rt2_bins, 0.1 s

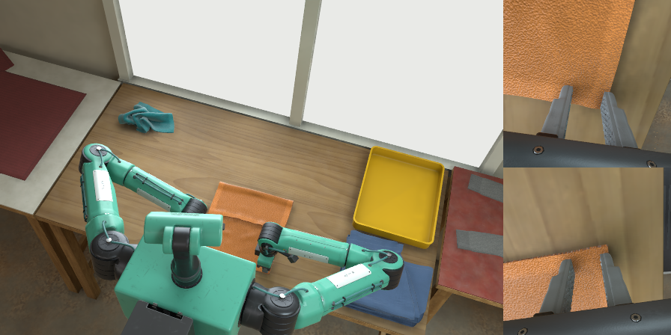R 365 -141 20, -1 0 -100, -100 0 1, 28. L 363 127 20, -1 1 -100, -100 1 1, 31. Base. Camera -481 -323 1780, 56 17 -81, 33 -94 3

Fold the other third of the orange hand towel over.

0 128 128 127 128 128 128 190 128 128 127 128 128 128 184 128 128 128
